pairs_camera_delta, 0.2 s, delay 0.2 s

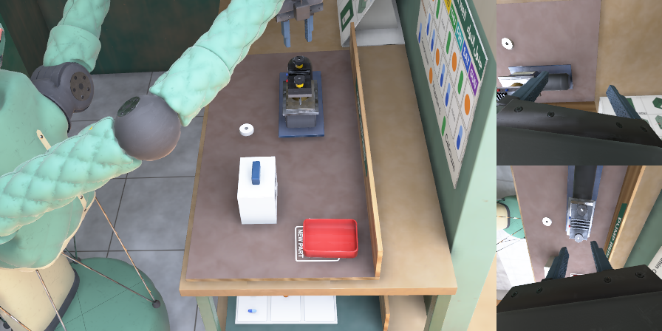R 117 -300 1404, 9 68 73, 95 -28 13, 42. L 50 -443 1617, 9 68 73, 31 -72 63, 110. Camera 1125, -9 -68 -73

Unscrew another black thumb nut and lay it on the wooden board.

R: position x=+3 y=+41 z=+20 rotation rx=+1.4 ry=+10.9 rz=+12.0 | L: position x=+0 y=+0 z=+0 rotation rx=+0.1 ry=+0.0 rz=+0.0
